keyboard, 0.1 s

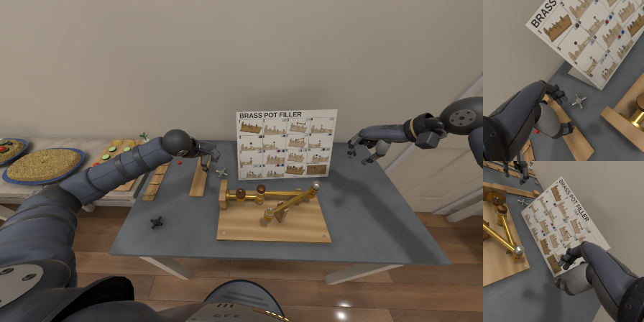R 374 368 356, 0 100 0, -58 0 81, 22, tips 15 29 124, 23 66 126, 7 65 125, -10 40 66, -22 39 60. L -122 480 423, 0 100 0, -35 0 -94, 45, tips 15 -17 124, 24 -76 125, 6 -76 125, -10 -40 66, -21 -39 60. Base. Camera 610, 0 73 68, 100 0 0

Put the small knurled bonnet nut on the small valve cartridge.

L> a5 f5 w4 q1
